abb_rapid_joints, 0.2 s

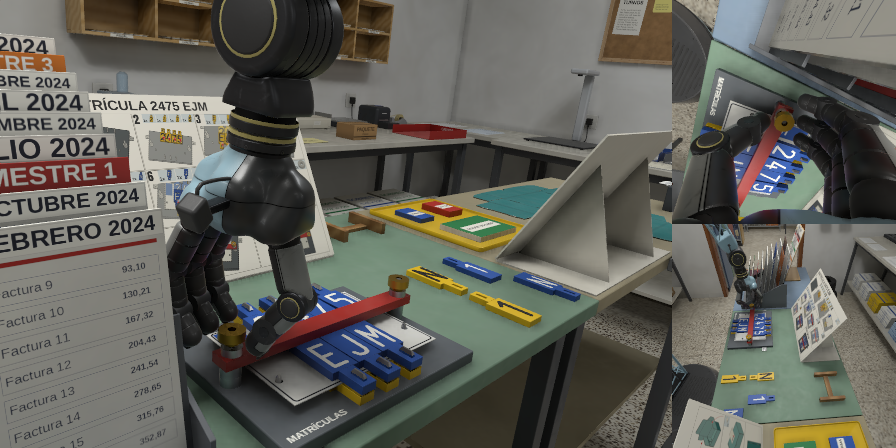R joints -36 39 -1 119 5 16 -6, 543 349 84, 9 8 -99, 79 60 12, 35, tips 0 -30 176, 30 26 178, 0 28 178, -30 26 178. Torso joints 624. Base. Camera 97 511 335, 82 -49 -29, -49 -87 9
MoveAbsJ [-36.5,38.6,-1.3,118.6,5.2,16.1,-6.3], vmax, fine, tool0;
g_MoveTo 34.6;
Set_thumb [0.0,-30.4,175.7];
Set_index [30.3,25.6,177.6];
Set_middle [0.0,27.6,178.2];
Set_ring [-30.3,25.5,177.6];
Set_torso [624.1];
Set_base [0.0,0.0,0.0];

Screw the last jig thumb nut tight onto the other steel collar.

MoveAbsJ [-29.2,39.0,6.2,118.1,-2.7,17.1,-21.1], vmax, fine, tool0;
g_MoveTo 33.0;
Set_thumb [0.0,-29.6,175.6];
Set_index [30.3,26.1,177.6];
Set_middle [0.0,26.9,178.0];
Set_ring [-30.3,26.3,177.6];
Set_base [0.1,0.0,0.0];
